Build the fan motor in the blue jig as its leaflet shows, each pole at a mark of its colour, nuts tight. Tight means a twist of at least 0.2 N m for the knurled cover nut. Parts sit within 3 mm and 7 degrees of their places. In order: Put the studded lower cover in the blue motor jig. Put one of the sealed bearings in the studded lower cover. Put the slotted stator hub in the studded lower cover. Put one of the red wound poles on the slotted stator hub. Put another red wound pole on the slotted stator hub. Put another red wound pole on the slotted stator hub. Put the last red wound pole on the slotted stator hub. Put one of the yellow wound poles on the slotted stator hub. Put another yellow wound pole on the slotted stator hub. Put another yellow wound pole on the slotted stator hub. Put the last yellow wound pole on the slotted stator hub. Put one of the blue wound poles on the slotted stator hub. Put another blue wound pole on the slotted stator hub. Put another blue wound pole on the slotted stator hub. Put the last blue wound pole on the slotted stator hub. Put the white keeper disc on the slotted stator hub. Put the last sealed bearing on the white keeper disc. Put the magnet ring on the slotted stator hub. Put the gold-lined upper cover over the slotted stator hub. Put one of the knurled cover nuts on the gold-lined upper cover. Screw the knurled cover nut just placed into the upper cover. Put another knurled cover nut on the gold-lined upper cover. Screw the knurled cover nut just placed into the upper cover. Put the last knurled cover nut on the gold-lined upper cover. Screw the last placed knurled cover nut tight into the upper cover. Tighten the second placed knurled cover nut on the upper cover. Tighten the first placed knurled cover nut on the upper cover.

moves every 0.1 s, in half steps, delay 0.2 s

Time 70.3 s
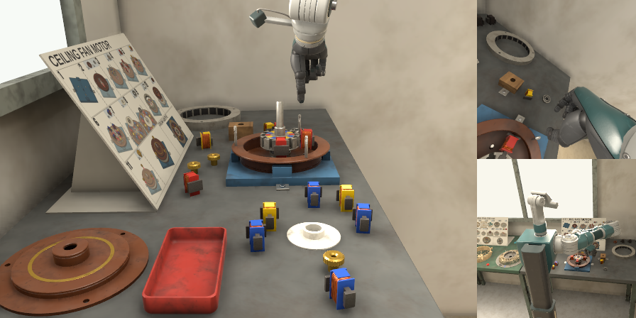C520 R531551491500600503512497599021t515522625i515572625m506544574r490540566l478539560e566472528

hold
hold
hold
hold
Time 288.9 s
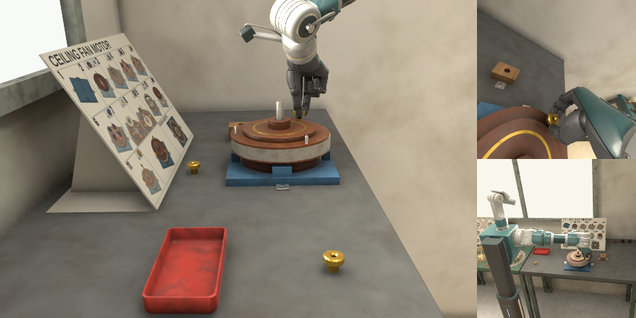C520 R529559484500600499541501591016t513530624i523561625m507560625r490541558l479541552e591478483

hold
R500498500500516500500t508525491r500502499l500501500
R503498499500532500500
R503498499500544500500
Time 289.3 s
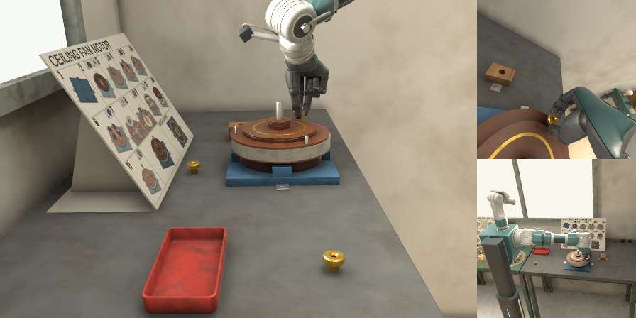C520 R529559484500600500545500589016t513530624i523561625m507560625r490542556l478541551e590479483

R503498499502552501500t508525491i498487496
R502498501502556501500
R502498501500556500500
R501498503500556500500
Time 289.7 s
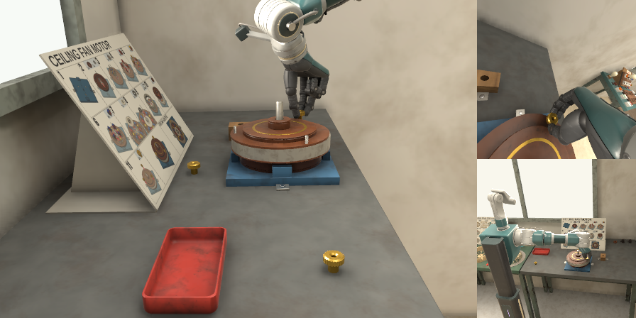C520 R529559484500600500568500574015t515530624i523562625m507558624r490543556l478542551e587481482

R501498503500558500500
R502498504500558500500
R502498504500554500500
R502498504502542501500
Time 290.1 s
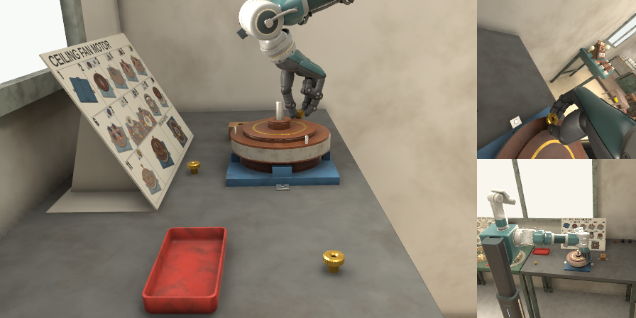C520 R529559483500600500591500542016t514530624i524561625m507559625r490543556l478542551e582483480

R502498504502526501500
R504498505502512501500t509527490m498489495
hold
hold
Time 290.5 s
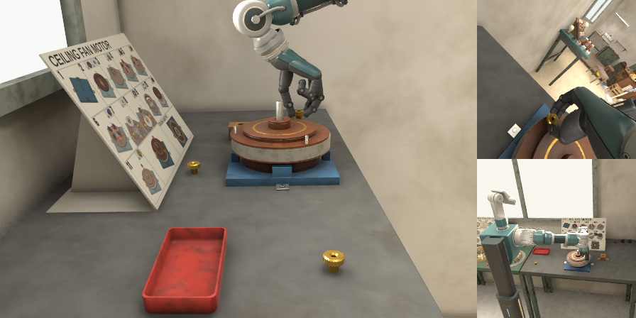C520 R529559483499600500599501514016t514530624i524561625m507559625r490543556l478542551e580485479

R504498505500518500500t510534485i498484494m500487494
R504498505500534500500t510535484i497483493m500487494
R504498505501546498500
R506498506503554499500m500486493
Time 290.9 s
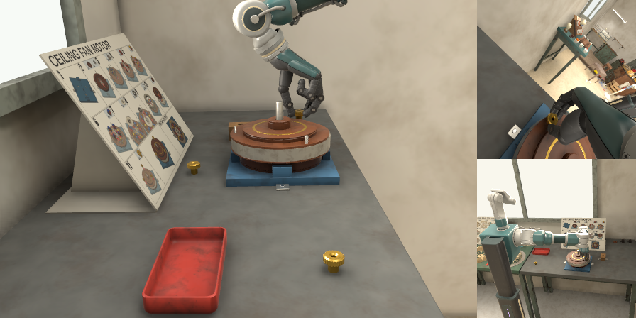C520 R529559483499600499600501505015t514530624i524561625m506558624r490543556l478542551e580485479

R506498506502558501500
R506498506502556501500
R506498506500548500500
R506498506500536500500
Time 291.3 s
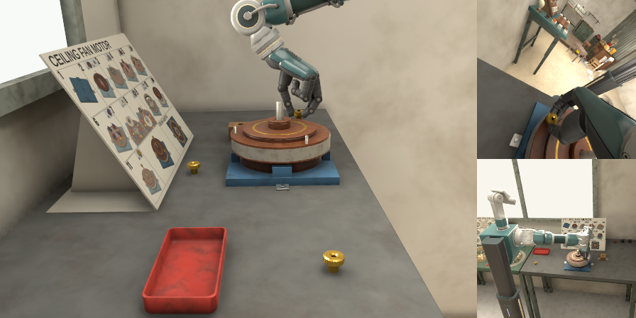C520 R529559483499600499595500468015t514530624i523561625m507559625r490543556l478542551e580486479

R508498507502522501500t512535484m497484493
R509498505503510499500
R507498504t514535483
Rt514535484i498482493m501490495
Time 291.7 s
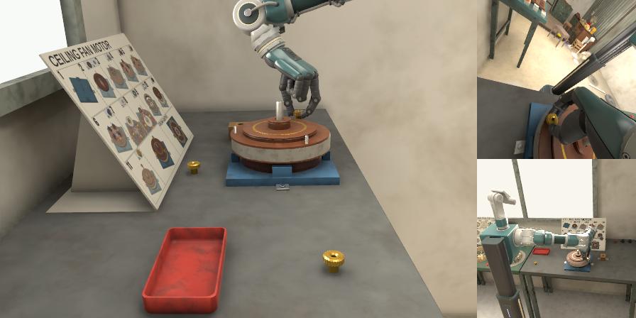C520 R529559483499600499587500450015t512530624i523561625m507559625r490543556l478542551e581486479

R509498505502504501500m502493496
R509498505502518501500
R509498505501532498500
R510498506501544498500i495481492m500490495
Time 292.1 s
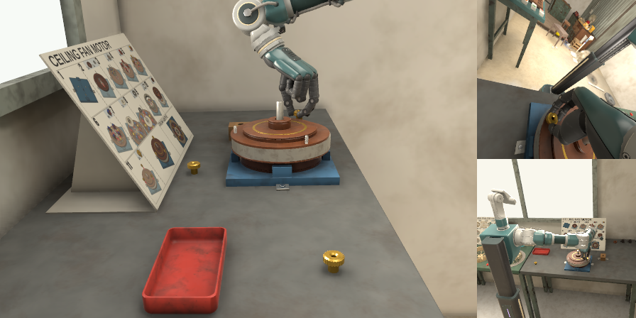C520 R528559483499600499585500448012t514531624i525561625m505555624r490543556l478542551e581486479

R510498506502548501500e512492507
R509498505502534501500t516534484e509490505
hold
hold
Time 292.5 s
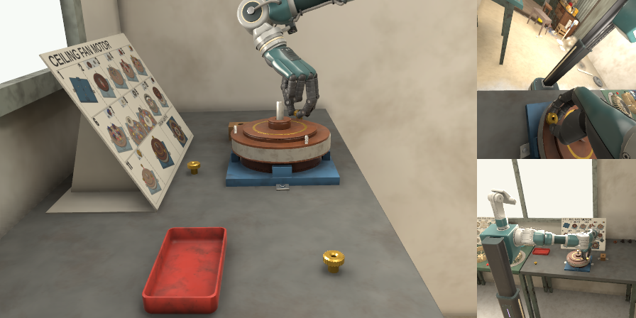C520 R528559483499600499570500428012t511532623i526561625m505556624r490543556l478542551e583485480

hold
R509498505500518500500t518534483i495480492
R509498505500534500500
R510498503503534499500
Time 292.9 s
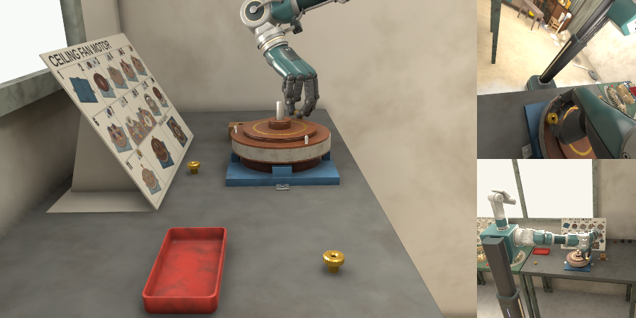C520 R528559483499600499565500424012t511532623i526561625m505556624r490543556l478542551e584485480

R510498503503526499500
R510498503503516499500
Rt519534483i494479491
R510498503500504500500
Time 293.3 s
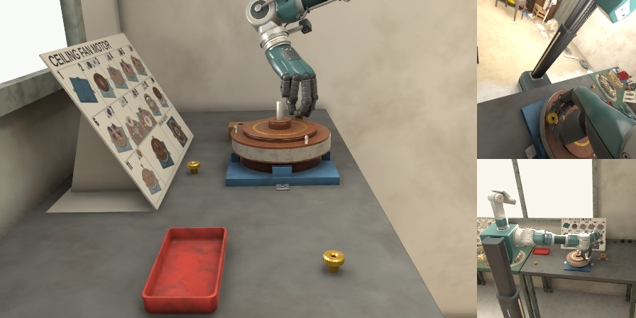C520 R528559483499600499549500413012t511532623i526561625m505556624r490543556l478542551e586484481

hold
hold
R504498498500500500500
hold
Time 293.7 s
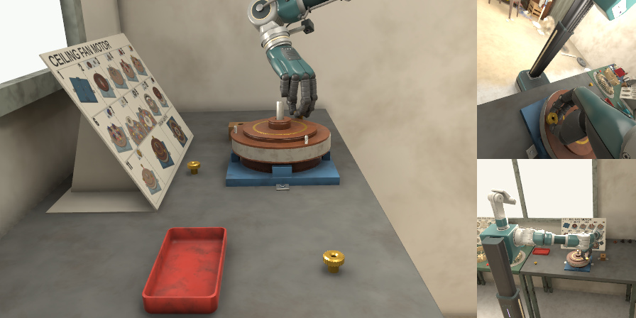C520 R528559483499600499548499412012t511532623i524562625m504556624r490543556l478542551e586484481

hold
Ri496477490m501492496
R502498497500500500500
hold
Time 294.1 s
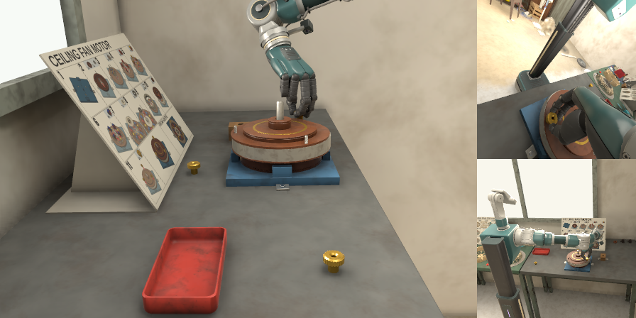C520 R528559483499600498548499413012t512532623i524562625m505555624r490543556l478542551e586484481

Ri491476488
hold
Rt514533485i490475488m500496498
R512498503503504499500t507516494i493487495m500499499
R515498506504506500500t499500500i501500500m500501500
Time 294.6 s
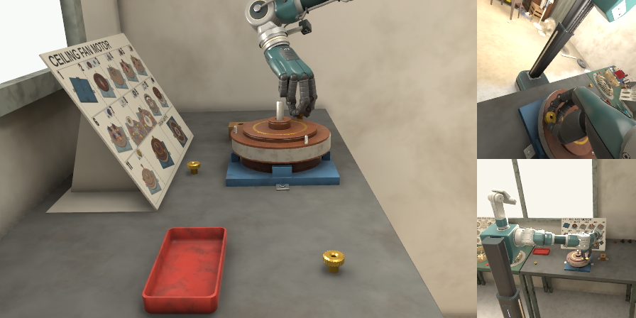C520 R527559483499600498549499413010t516532624i530561625m506552623r490543556l478542551e585484481

R517498507t500499500i503500500m500502501
R515498506503504499500t501499500i502501500m500503501
Rt502499500i501502500m500504501
Rt502498499i501503499m500505500
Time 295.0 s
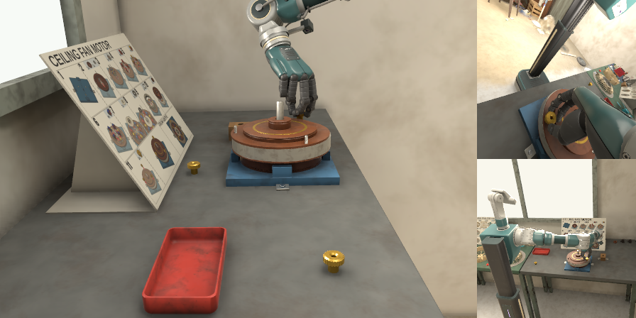C520 R528559483499600499547500412014t514529624i530563625m505552623r490543556l478542551e586483481

Rt501492500i498508500m501517502r500499502l500500502
Rt501489500i497508500m502523502r500498506l500498505
Rt500492501i495506501m502521501r500498504l500499503
R500500500t499498500i496502500m501509500r500498507l501498505
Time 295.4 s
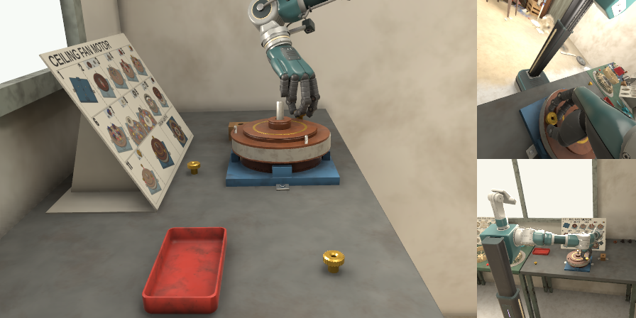C520 R529559483499600500546500411022t516526624i530567625m505560624r490543556l478542552e587483481

Ri497501500m500500501
R500488488500498500500i498501500r500499505
R502468476500494500500r500500502l500500502
R501458445500482500500
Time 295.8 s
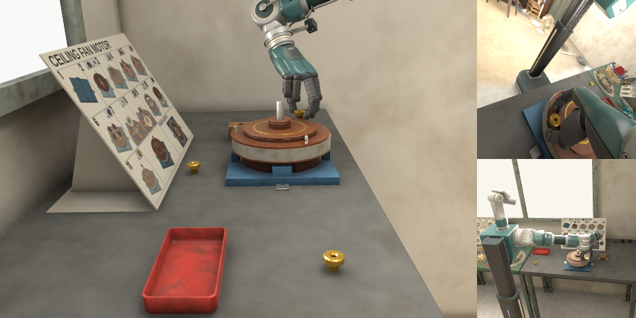C520 R529559484499600500546500411040t515520624i525573625m507576625r490540564l479539558e587483481

R499458409500470500500t500500501
R495466384500464500500
R494474381500462500500
R495494380498462499500
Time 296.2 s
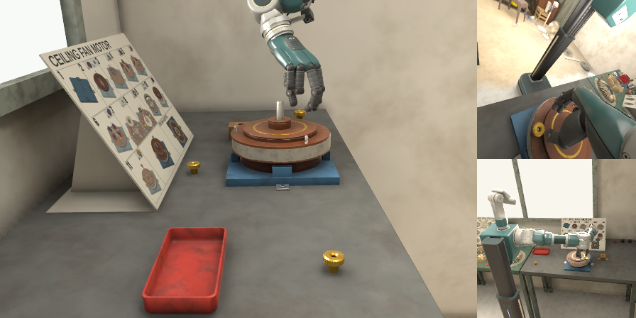C520 R529551470499600500559500420039t515520624i524573626m507575626r490540566l479540559e588481482

R497516376498460499500
R496530371500460500500
R495536368500458500500
R496536366500458500500
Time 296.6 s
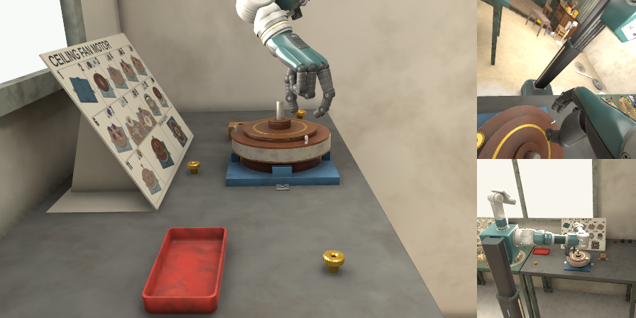C520 R528550448500600500577500437039t515520625i524573626m507575626r490540566l479540559e582485479

R497536365498458499500e421548445
R498534367500456500500
R495534368500456500500
R496536366500458500500
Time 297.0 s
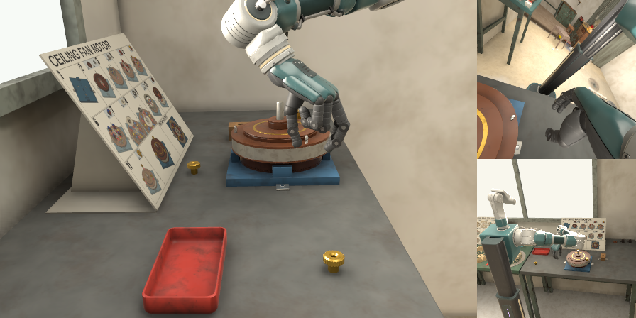C520 R526559417500600500594500467039t515520625i524573626m507575626r490540566l479540559e562498466

R496536366500458500500e417528404
R496534371499458502500e420518399
R495532377499460502500e425506394
R499526398500468500500e441502406
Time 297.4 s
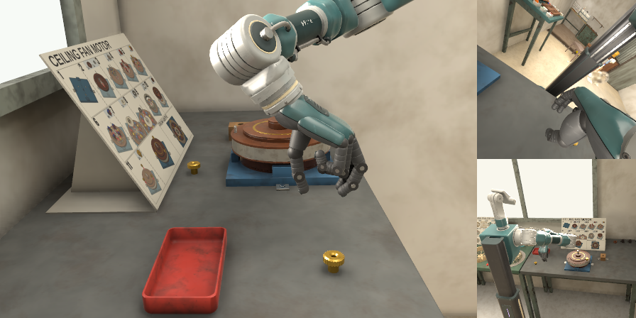C520 R525567390500600501600500498039t515520625i524573626m507575626r490540566l479540559e544505446

R500518428500476500500e462500430
R502510460497486501500
R502504485
R502500497500500500500
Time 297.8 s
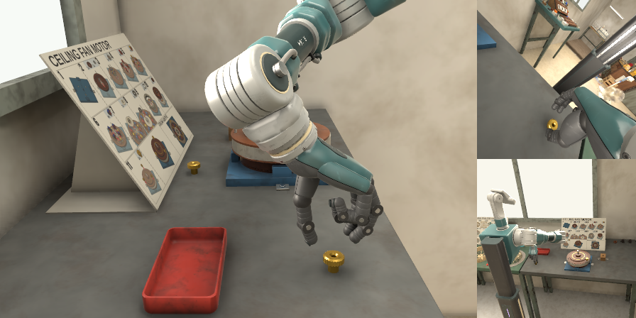C520 R524572372500600501598500518039t515520625i524573626m507575626r490540566l479540559e536506432

hold
Rt500502500i500499500m499499500
R500506496t500506500i500494500m499494500
R500516496
